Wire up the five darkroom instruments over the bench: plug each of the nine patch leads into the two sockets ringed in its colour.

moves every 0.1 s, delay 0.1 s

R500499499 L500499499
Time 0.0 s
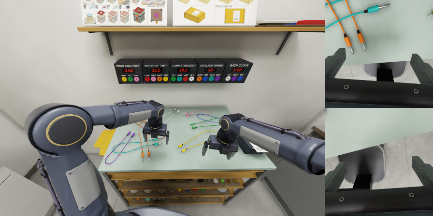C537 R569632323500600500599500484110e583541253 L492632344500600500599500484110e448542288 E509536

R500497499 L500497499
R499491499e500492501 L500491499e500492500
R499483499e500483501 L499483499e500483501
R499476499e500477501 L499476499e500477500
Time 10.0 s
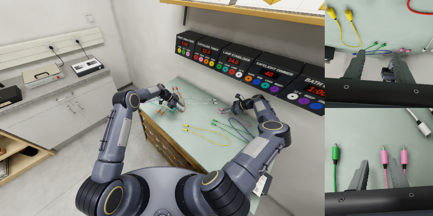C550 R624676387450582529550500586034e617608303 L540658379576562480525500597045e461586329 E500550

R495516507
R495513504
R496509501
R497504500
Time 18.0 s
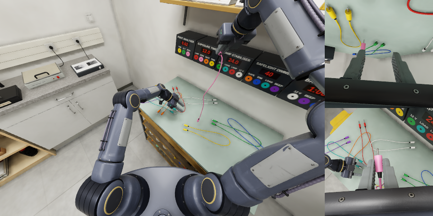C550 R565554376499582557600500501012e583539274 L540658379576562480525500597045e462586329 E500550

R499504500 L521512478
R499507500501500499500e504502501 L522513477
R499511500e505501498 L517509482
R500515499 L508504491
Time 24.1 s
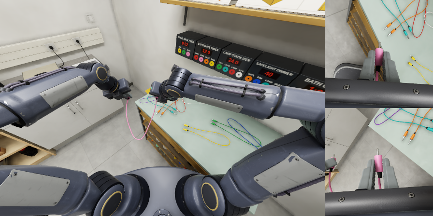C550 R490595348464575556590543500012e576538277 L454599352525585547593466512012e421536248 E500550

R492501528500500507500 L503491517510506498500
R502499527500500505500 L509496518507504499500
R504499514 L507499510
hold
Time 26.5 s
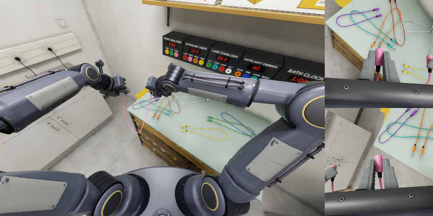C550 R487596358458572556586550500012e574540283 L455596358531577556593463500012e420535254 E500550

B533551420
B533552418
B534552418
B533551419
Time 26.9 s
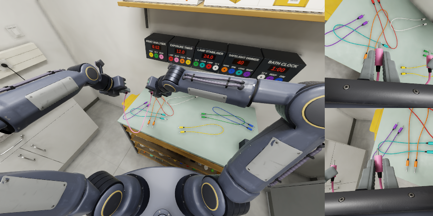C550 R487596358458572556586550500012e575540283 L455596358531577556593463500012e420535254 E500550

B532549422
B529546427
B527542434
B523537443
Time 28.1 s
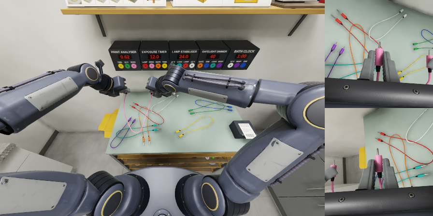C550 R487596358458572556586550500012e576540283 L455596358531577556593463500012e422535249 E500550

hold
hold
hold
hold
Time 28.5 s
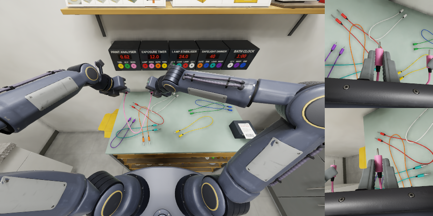C550 R487596358458572556586550500012e576540283 L455596358531577556593463500012e422535249 E500550

hold
R499495513 L499495513
R498491529 L498490529
R497488544500499500500 L498487543500499500500
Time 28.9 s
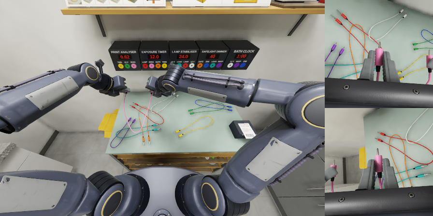C550 R486595362458572556586550500012e575542288 L454595362531577556593463500012e424535255 E500550

R497486549 L498485548
R498486544 L497485544501499499500
R498487535 L497488535501499499500
R499492519 L499492519
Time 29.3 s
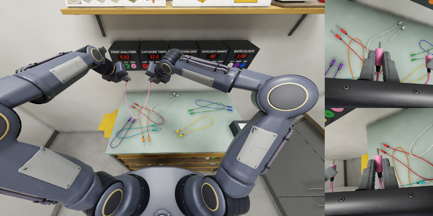C550 R485590380458572555587550501012e570548299 L453589380530577556593462501012e430535270 E500550

R500496506
hold
hold
hold
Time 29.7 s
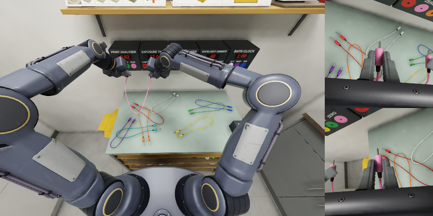C550 R484588384458572555586550501012e569548301 L453588383530577557593462501012e430536272 E500550

hold
R500499499
hold
hold
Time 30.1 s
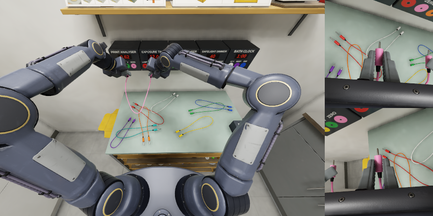C550 R484589384458572555586550501012e569548301 L453588383530577557593462501012e430536272 E500550

hold
hold
hold
R500502510 L501503511501499500500
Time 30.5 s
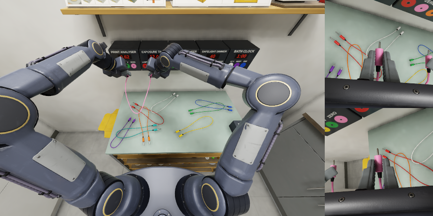C550 R484589384458572555586550501012e569548301 L453588383530577557593462501012e430536272 E500550

R499505523e493514519 L501506524503499500500
R498509535501500500500e488520527 L501510536504498500500
R497510539e485522527 L501511540505498500500
R497508534e484519524 L501509535504498500500
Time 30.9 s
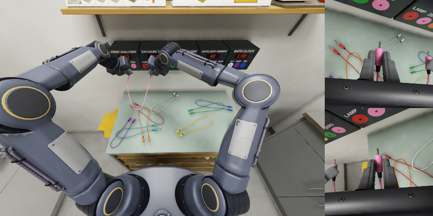C550 R483592397458572556587550501012e565555310 L453592397529574561593462502012e433539283 E500550

R499505528501501500500e486517519 L500506528503499501500
R500501519 L500502519
R500500512 L500500512501500500500
R500499508 L501498508
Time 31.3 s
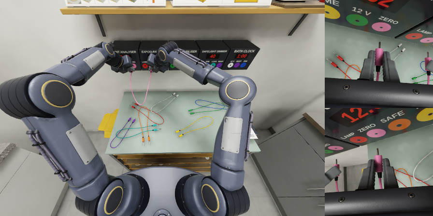C550 R483593406458571556587550501012e560560315 L453594406528573563593463502012e435542291 E500550

R500499507 L501498507
R501499508 L501499508
R501499510 L500499510
R500499511 L500500510
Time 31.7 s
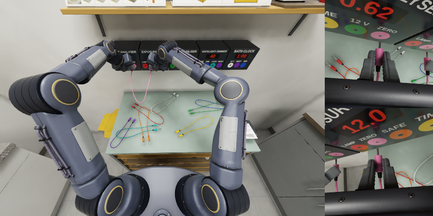C550 R483593410458571556587550501012e558563318 L453594410528573563593463501012e436544295 E500550

R500499511 L500499510
R500499510 L501499510
R500499511 L500499512
R500499513 L500500514501499500500
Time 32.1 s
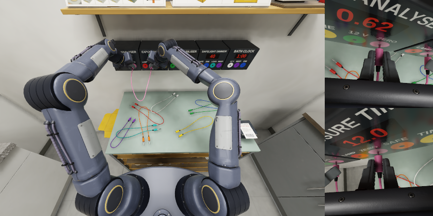C550 R482593415458572556587550501012e553566321 L453594415528573562593463501012e437547300 E500550

R500499514 L500500515
R500499513 L500500514
hold
hold
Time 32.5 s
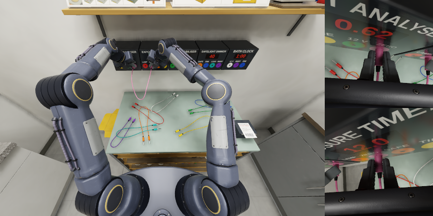C550 R482593417458573554587549501012e550569324 L453594417528574562593463502012e438549304 E500550

hold
R501500504 L500499504
R501500498 L500499499
R501499497 L500499498
R501499497
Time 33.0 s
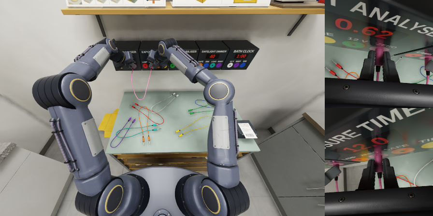C550 R482593415458571556586550501012e553566321 L453594415528573563593463502012e437548300 E500550

hold
hold
hold
hold
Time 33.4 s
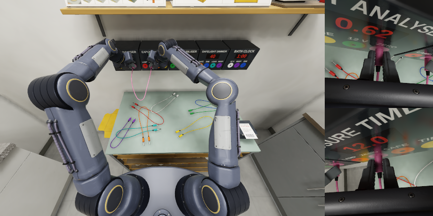C550 R483593415458571556586550501012e554566320 L453594415528573563593463502012e437547299 E500550

hold
R501499497500500500518 L500499498500500500518
hold
hold
hold
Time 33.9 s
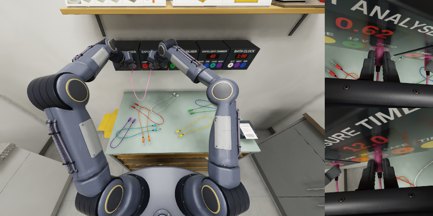C550 R483593415458571556586550501025e554566320 L453594415528572563593462502012e437547299 E500550

hold
hold
hold
hold
R500497491 L501497491
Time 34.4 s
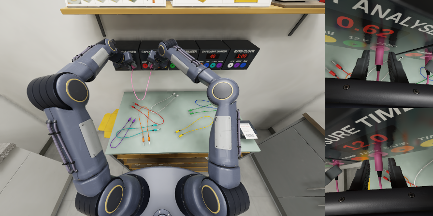C550 R483593415458571556587550501030e554566320 L453594415528573563593463502030e437547299 E500550

R501494477 L501493477
R503489461 L500489461
R505487451499501499500e524474475 L500488450501500501500
R511490450495502498503 L497495445
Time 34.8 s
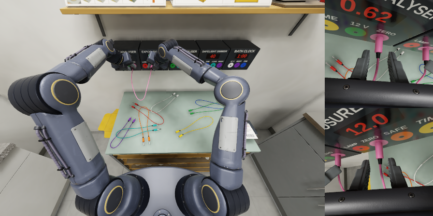C550 R483591404458571557587550501030e562557311 L453591404528572563593463502030e434540285 E500550

R520497456491504497500 L492505445501501502500
R529503465487505496506 L487515448501501503503
R535507473484507496500 L485520453501501504500
R538510479482508497509 L485524458501501505505
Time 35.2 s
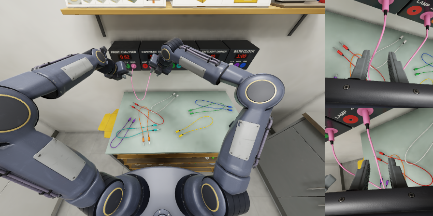C550 R492590388465580549589545489034e569551304 L449594383526572565594466500030e428535266 E500550

R537512483481508498500 L485526462502501505500
R534513486481508499500 L489526467502501505506
R530515488482509499500 L493527471502501504500
R525518489482509500504 L499528475502502504500
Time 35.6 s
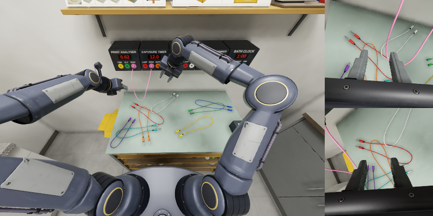C550 R507595381472591530587537468039e573551303 L444605368522571566596472498036e424535255 E500550

R521521489482509502500e506512511 L505530478502502505500
R514523491483509503500e506514513 L513530484502501506500
R509527493483510503500 L521531489503501506500
R503527495485509504500 L525529493503502505500
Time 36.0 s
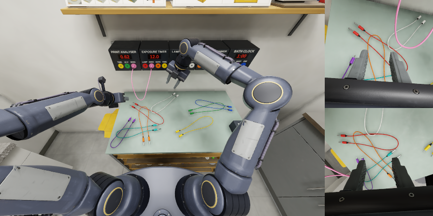C550 R514604377472596510580529448043e575556308 L446618360518571568598480495036e424535255 E500550

R499524496488508504500 L525524497502502503500
R497520496490506504500 L524519499502501503500
R496521496491506504500 L523517500502501503500
R496526497489508505500 L527518501502501504500
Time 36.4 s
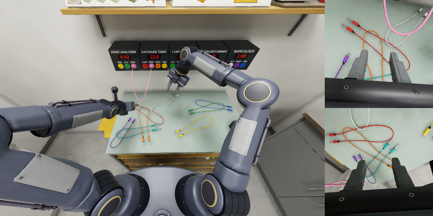C550 R514614376467594496573523435043e575561312 L456628359516569570599485492036e437532264 E500550

R495531496487510506500 L529520503503501504500
R494533496486511508500 L531519504503502504500
R494533495486511509500 L529518504503502504500
R493533494487511510500e513526512 L527515505503501503500e554512514
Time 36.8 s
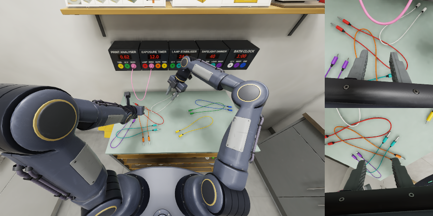C550 R511627375457589484561515422043e577569317 L468636361514568572599491490036e461534273 E500550

R493533494487512510500 L526514506502501503500e551514511
R493532494488512511500 L525512506502501503500e543514509
R493532495489512511500 L525512506502502503500e539515508
R493531495490512511500 L524511506502502503500e535516505
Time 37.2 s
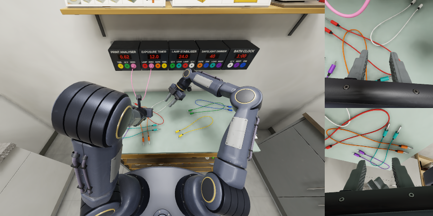C550 R509641373441578477545508411043e583579321 L479642364512566574599496488036e480540276 E500550

R493531495490512512500 L523510506502501503500e533517504
R494527495492511511500 L520508506502501502500e527515502
R495521496494508509500 L516507504502501501500e521513502
R497511497497505505500 L508504502501501501500e511507502
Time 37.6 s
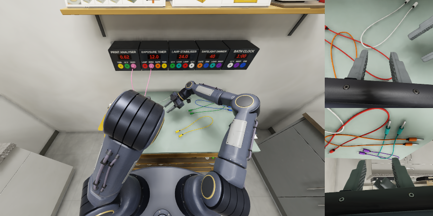C550 R506654371426564478529501404043e590590322 L488646367511564576599500486036e492546277 E500550

hold
R499499499
hold
L499499499
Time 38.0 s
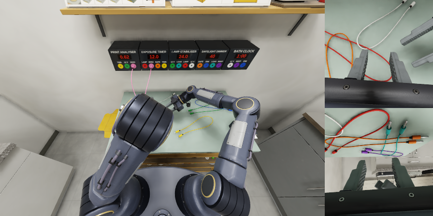C550 R506656371424561480526500403043e591591322 L489647367511564576599500486036e493546277 E500550

hold
R499499499 L498499498
R498499499 L498498498
hold
hold
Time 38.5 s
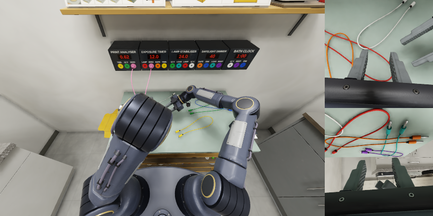C550 R505656371424562479526500404043e590591322 L489647367511564576599500485036e492546277 E500550

hold
B500498495
B500492481
B500485463
B500479449
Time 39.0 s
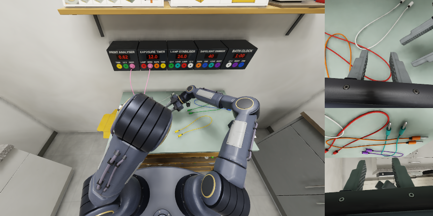C550 R506656371424562479526500404043e594591321 L490647367511564576599500485036e495546277 E500550

B500477444
B500479449
B500485463
B500493483
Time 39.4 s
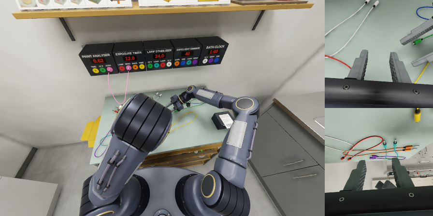C550 R505656371424561479526500404043e591591321 L489647367511564576599501486036e492546277 E500550

hold
hold
hold
hold
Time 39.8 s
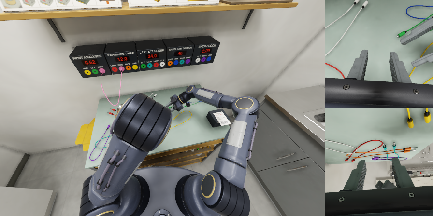C550 R505656371424562479526500404043e591591322 L489647367511564576599500486036e492546277 E500550

R511499501 L489509497
R521499504 L477519495
R532500507 L470530494
R534500507 L473536496
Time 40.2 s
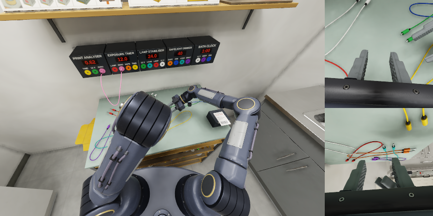C550 R511655372424562480526500404043e593591321 L483652366511564576599500486036e492549284 E500550

R523499504 L492539504
R505499500 L513535515
R492499497 L520526530e518532521
R487499496 L514516543e504524523
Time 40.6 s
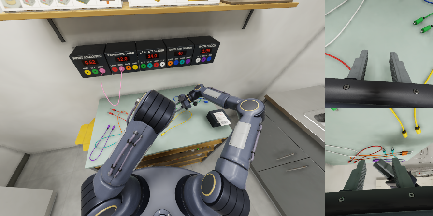C550 R518656374424562480526500404043e595591320 L482668370511564576599500485036e499562296 E500550

R486499497 L505508550e490517527
R488499497 L498505552
R489500497 L493503552
R490499497 L491501553
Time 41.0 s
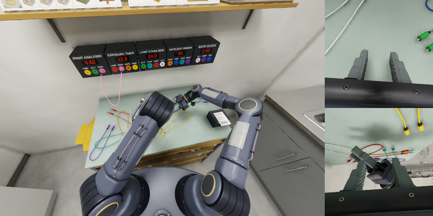C550 R514656373424562479526500404043e593591321 L484672391511564576599500486036e492569308 E500550

R491499497 L490500551
R492499497 L489500551
R492499497 L488500551
R492499497 L488500551
